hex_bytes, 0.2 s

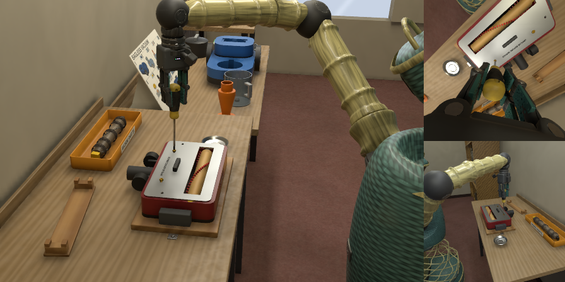R -96 538 1358, 0 100 -1, -88 0 -47, 31. Camera 744, 1 44 90, 100 -2 0

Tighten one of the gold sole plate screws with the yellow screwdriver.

80F7F88017E87F8C71CEF
